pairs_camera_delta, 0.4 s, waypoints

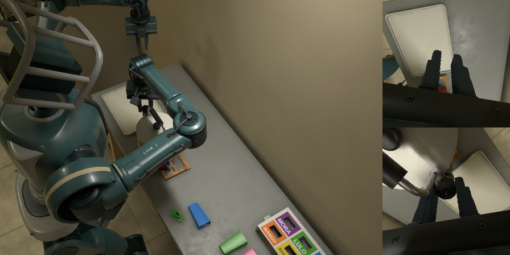R -162 -68 1333, -4 60 80, -100 -2 -3, 26. L -186 -311 1437, -4 60 80, 99 -9 12, 16. Base. Camera 1214, 4 -60 -80

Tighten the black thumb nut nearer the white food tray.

R: rotation rx=-0.2 ry=+3.1 rz=+4.1 grip=+15 | L: position x=+0 y=+0 z=+0
